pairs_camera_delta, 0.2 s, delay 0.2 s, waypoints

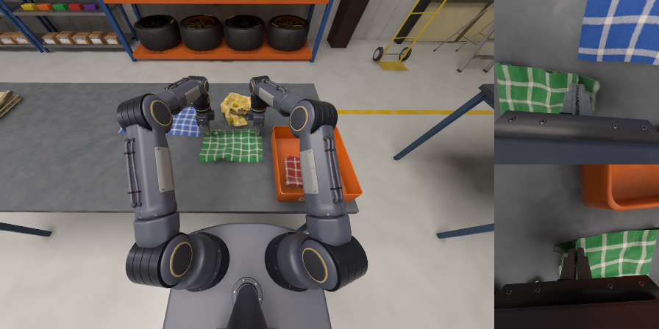R 50 -159 810, 0 66 75, 0 75 -66, 2. L -193 -159 809, 0 66 75, 0 -75 66, 2. Base. Head 0 58. Camera 1452, 0 -53 -85

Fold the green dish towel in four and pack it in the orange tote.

R: position x=-1 y=-4 z=-3 rotation rx=+0.9 ry=+0.0 rz=+0.0 grip=+36 | L: position x=+0 y=-4 z=-2 rotation rx=+2.4 ry=+0.3 rz=+0.4 grip=+36 | base forward=+0 left=-1 turn_left=+0.0
